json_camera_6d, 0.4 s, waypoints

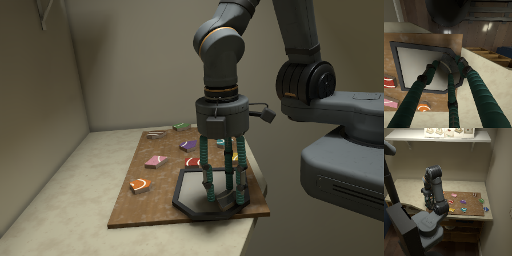R 72 132 671, 8 94 33, 70 18 -70, 53. Base. Camera 1243, -8 -94 -33
{"arm": {"position": [0.072, 0.132, 0.671], "rotation": [0.713, -0.285, 0.640, 0.696, 0.178, -0.696], "gripper": 0.053}, "base": [0.000, 0.000, 0.000]}

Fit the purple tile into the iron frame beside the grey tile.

{"arm": {"position": [0.055, 0.077, 0.707], "rotation": [0.784, -0.254, 0.566, 0.617, 0.225, -0.754], "gripper": 0.077}, "base": [0.000, 0.000, 0.000]}
